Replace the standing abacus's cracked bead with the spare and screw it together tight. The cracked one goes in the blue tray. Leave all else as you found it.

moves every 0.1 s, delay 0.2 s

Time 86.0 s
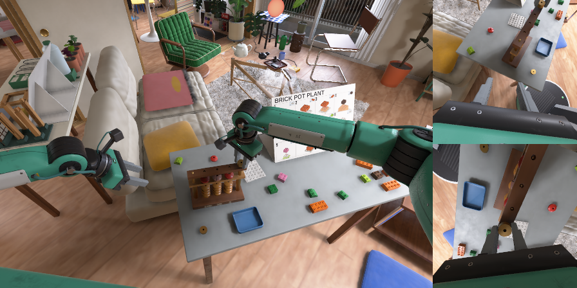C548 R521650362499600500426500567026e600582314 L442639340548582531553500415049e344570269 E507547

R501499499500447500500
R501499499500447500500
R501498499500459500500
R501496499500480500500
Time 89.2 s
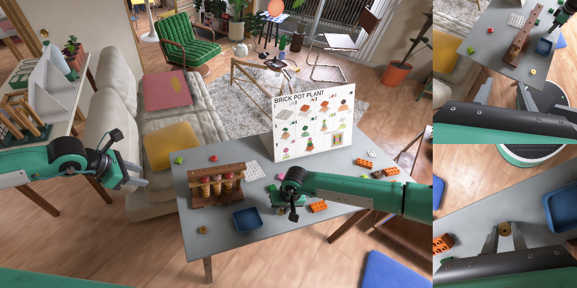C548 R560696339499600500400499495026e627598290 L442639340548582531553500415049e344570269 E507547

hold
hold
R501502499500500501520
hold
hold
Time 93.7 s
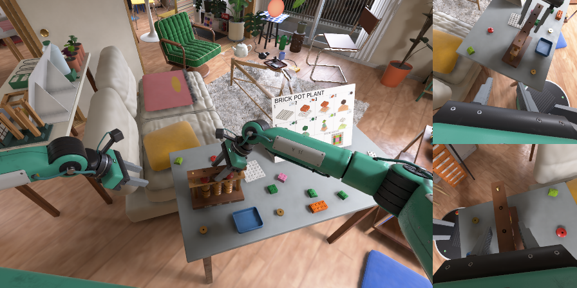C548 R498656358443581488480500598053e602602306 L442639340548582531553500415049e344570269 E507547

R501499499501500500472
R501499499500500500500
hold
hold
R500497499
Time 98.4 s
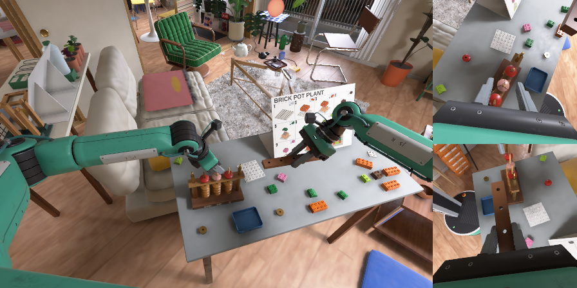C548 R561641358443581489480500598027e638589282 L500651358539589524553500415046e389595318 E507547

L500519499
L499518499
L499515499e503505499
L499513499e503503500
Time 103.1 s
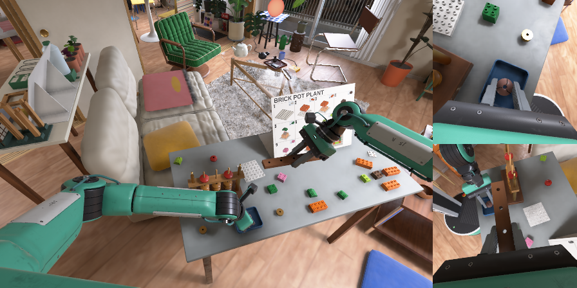C548 R561641358442581489480500598027e637589282 L528694331541588522548499412030e416623312 E507547

L499502499
hold
hold
L499501499
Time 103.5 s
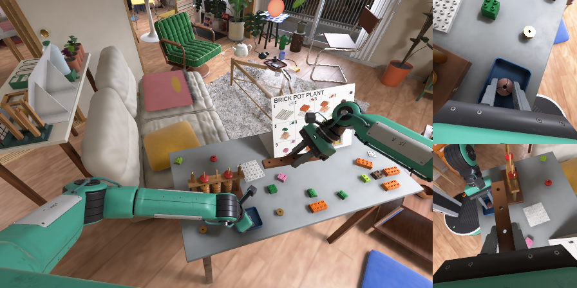C548 R561641358442581489480500598027e638589283 L528697332541588522548500412030e416625311 E507547

L499500499500501501512
hold
L500498499500500500500
L500498499
hold
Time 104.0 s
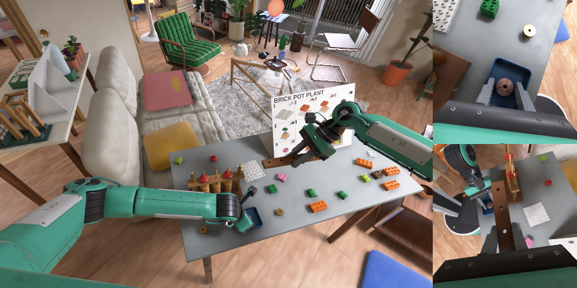C548 R561641358442581489480500598027e637589282 L528697331540589522548500412042e416624311 E507547

L499495499
L499490499
L499480500e498490508
L498470500e496486511
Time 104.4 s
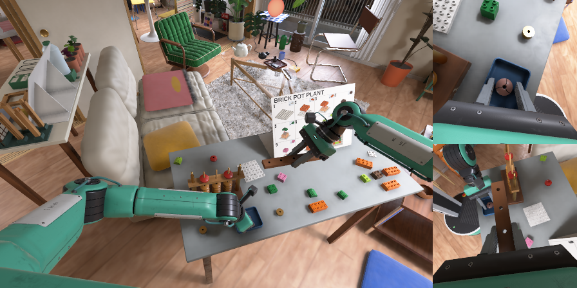C548 R561641358442581489480500598027e637589282 L528696331541589522548500412042e416624311 E507547

L498460501e494483512
L497452502e494480513
L496448506e494477515
L494448510e493475516
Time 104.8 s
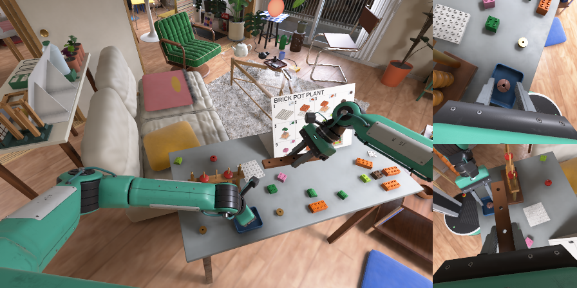C548 R561641358442581489480500598027e637589282 L528681332541589522548500412042e414619315 E507547

L492449516e492473515
L490451522e490472513
L486457528500499500500e489472511
L484463534500498500500e488474509
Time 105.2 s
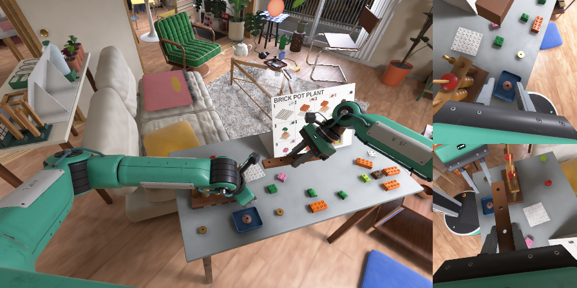C548 R561641358442581489480500598027e637589282 L525659338541589522548500412042e411608321 E507547

L481471541500496500500e488478506
L479481545500495500503
L478490548500495500500
L478499548500494500500
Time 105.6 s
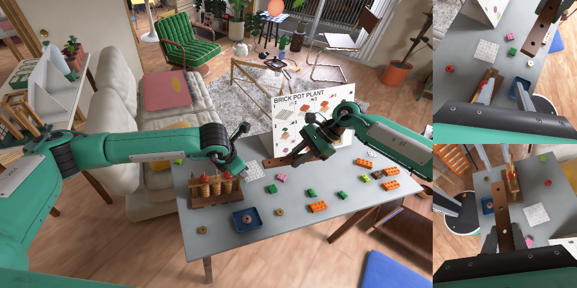C548 R561641358442581489480500598027e637589282 L518645354540589524552500415044e405597325 E507547

L478507548500493500500
L478514547501493501503
L479520545501493500500
L480526543501493500500
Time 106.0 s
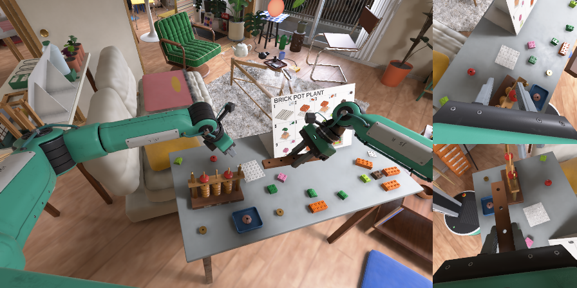C548 R561641358443581489480500598027e638589282 L509646375537589527559499420048e402594325 E507547

L481532539501493500500
L484536535501493500500
L486541530501493500500
L488544526500494500503
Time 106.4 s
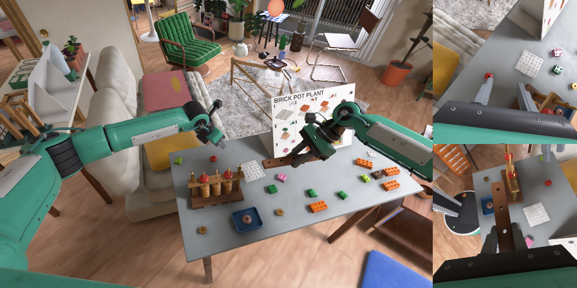C548 R561641358443581489480500598027e638589282 L500658394534589531567500426048e404597325 E507547

L491547519500495500500
L494544512501496499500
L496535505501497500500
L499523501501498500500
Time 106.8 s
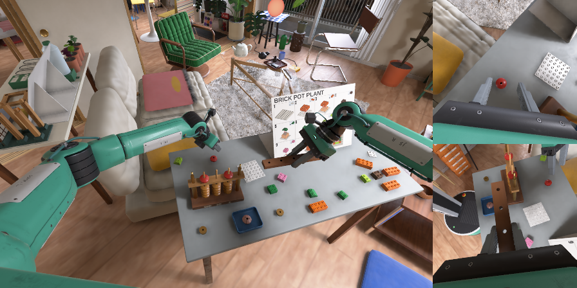C548 R561641358443581489480500598027e638589282 L495678405531589533573500432051e412604324 E507547

L500510499
L500503498
hold
hold
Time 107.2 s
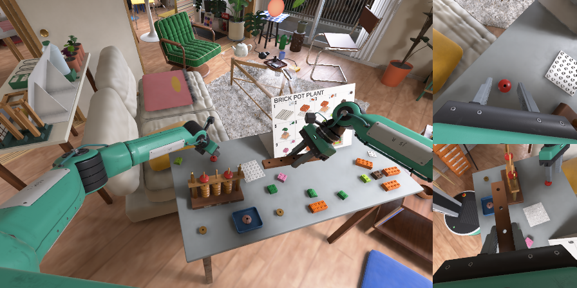C548 R561641358442581489480500598027e638589282 L495686406531589535575500434051e416609322 E507547

L501503498
L502507497
L501513498
L500517499
L500518498
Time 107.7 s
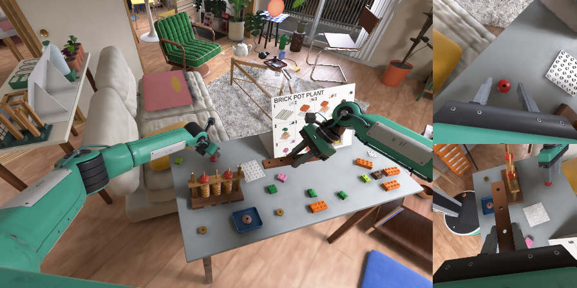C548 R561641358443581489480500598027e638589282 L495688405531589535575500434051e417610322 E507547

L500516498
L499511499
L500505499
hold
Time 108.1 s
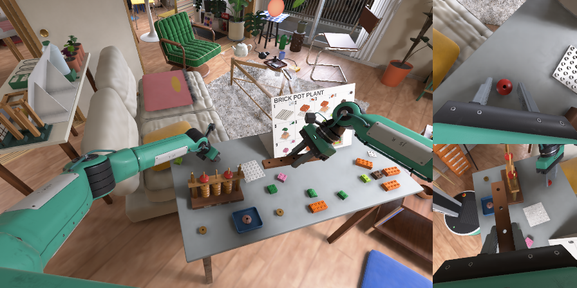C548 R561641358443581489480500598027e638589282 L496696405531589535575500434051e421613321 E507547

hold
L499499499500500500460
L499499499500500500460
L499499499500500500460
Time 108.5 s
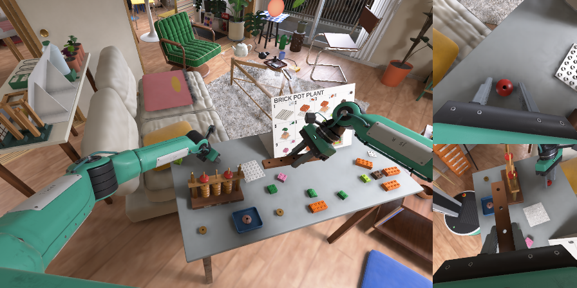C548 R561641358442581489480500598027e638589282 L496698405531589535575500434051e422614321 E507547

hold
hold
hold
L499494499
L499488498
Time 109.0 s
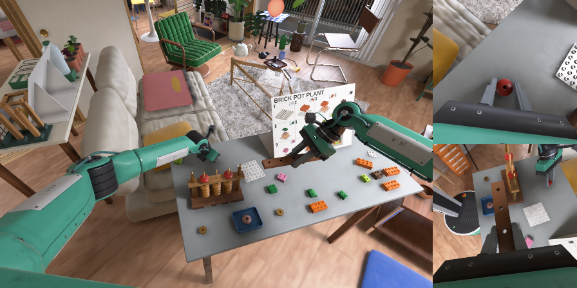C548 R561641358442581489480500598027e638589282 L496698405531589535575500434033e422614321 E507547

L500476496500501500500
L500465492500502500500e483484506
L500457485500504500500
L501453477500505500500
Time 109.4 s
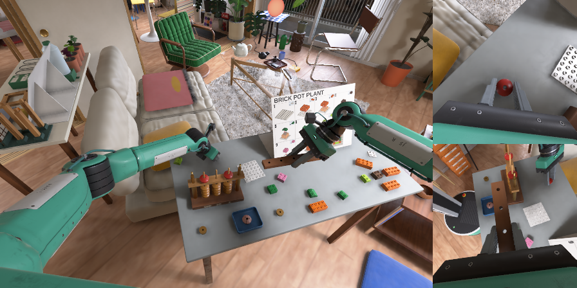C548 R561641358442581489480500598027e638589282 L496693405531589534574500433033e419612321 E507547

L501453471499506500500
L502454468499507500500
L503457465499507500500
L503458464500508500500
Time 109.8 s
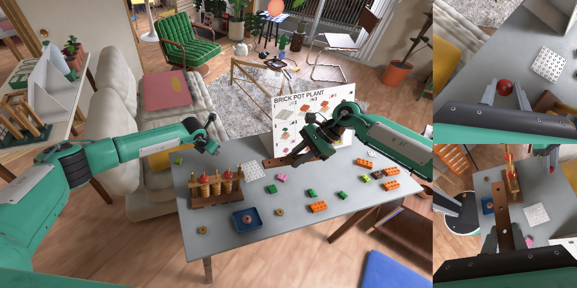C548 R561641358442581489480500598027e638589282 L496673396533589533570501429033e406603322 E507547

L502460461500508500500
L502462459499507500500
L503465456499507500500
L504471455499506500500e487489498
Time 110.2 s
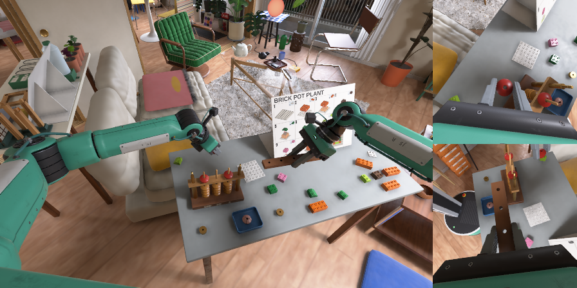C548 R561641358442581489480500598027e638589282 L498655381536589529562501421033e396597321 E507547

L503488459500505499500e490496496
L502506466500504499500
L502514479499503500500
L500513492
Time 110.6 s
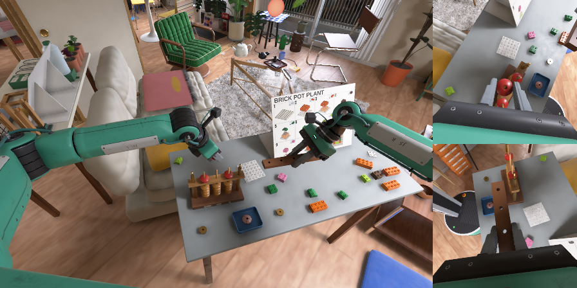C548 R561641358442581489480500598027e638589282 L499644364539588526555501416033e390593320 E507547

L500507498
hold
L500499499
hold
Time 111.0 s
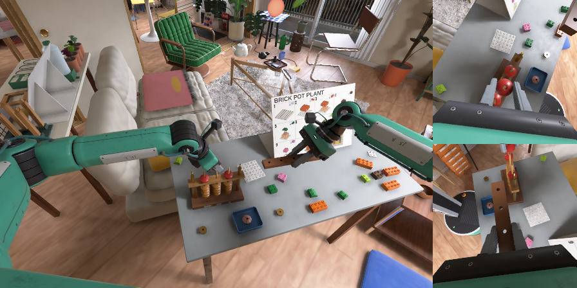C548 R561641358443581489480500598027e638589282 L500649358539589524553500415033e389595318 E507547

hold
L499501499
L499504499
L499508499
L500512499
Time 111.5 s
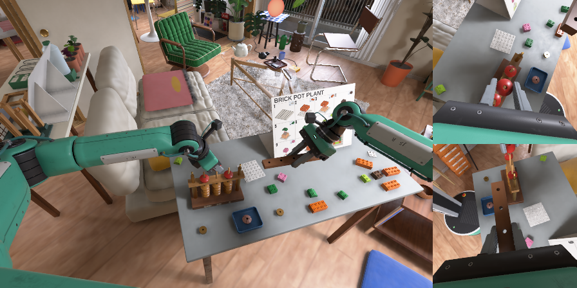C548 R561641358443581489480500598027e638589282 L500650358539589524553500415033e389596318 E507547

L500515499
L499517499
L499517500
L499516499
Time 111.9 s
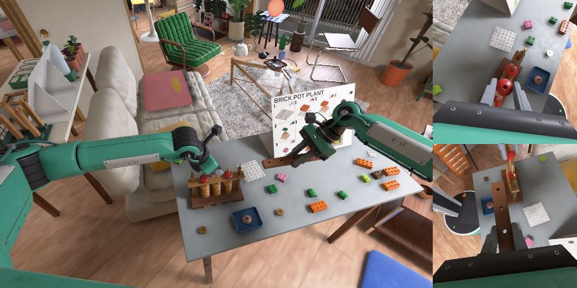C548 R561641358443581489480500598027e638589282 L500656358539589524553500415033e390598317 E507547

L499516499
L499514499
L499509499
L499505499
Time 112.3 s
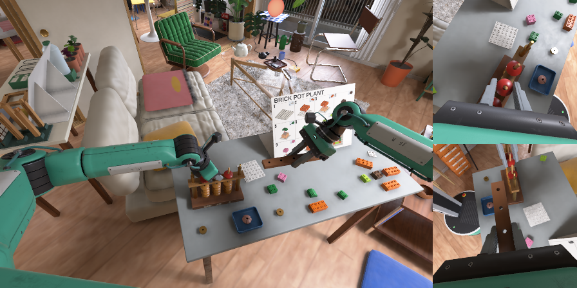C548 R561641358443581489480500598027e638589282 L500663358539589524553500415033e391602316 E507547

hold
hold
L499500500500500500513
hold
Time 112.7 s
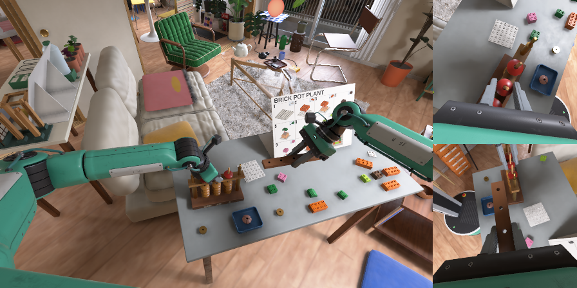C548 R561641358443581489480500598027e638589282 L500665358539589524553500415033e391603315 E507547

hold
hold
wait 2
L500498499
L500494499
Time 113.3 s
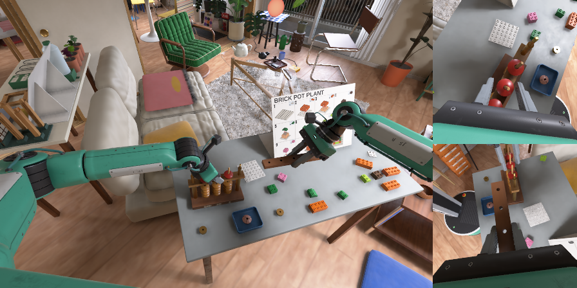C548 R561641358443581489480500598027e638589282 L500666359539589524553500415046e391603315 E507547

L500489499
L499480498e498489505
L499472498
L499464497499497500500
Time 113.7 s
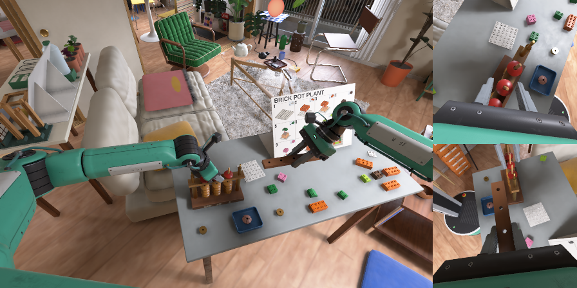C548 R561641358443581489480500598027e638589282 L500662358539589524553500415046e391602315 E507547

R498499499 L497462493496493500500
R493499499 L492472477489481499500
R485500499 L487487460483468498500
R472500498e489501514 L485503455481460499500e496513491
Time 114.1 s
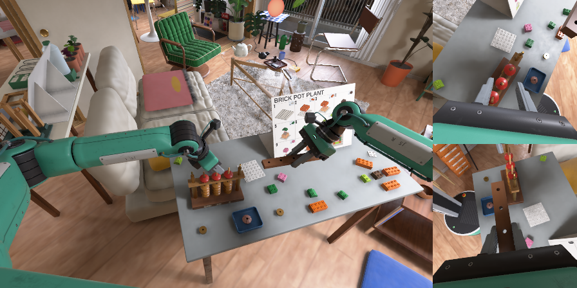C548 R560641358442581489480500598027e637589282 L499647356538590524560496420046e389596318 E507547

R461499499 L485516458480456500503e500519490
R454498500 L487524462480454501500e504525488
R450498500 L489528467482453501500e506528486
R450497499 L490531472484453502500
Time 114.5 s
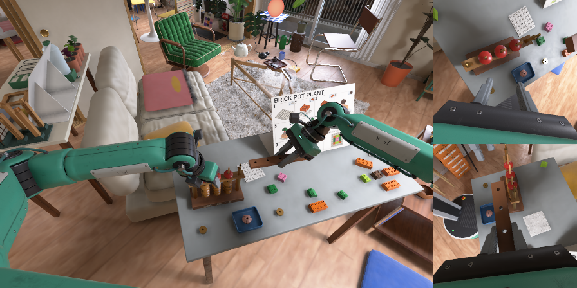C548 R547641358443581489480500598027e634590287 L493650338527595517594478473049e387601314 E507547

R450496499 L491534475485453504500
R450497499 L492537479487453505500
R450498499 L493541483489452506500
R451501499 L495544487491455506500
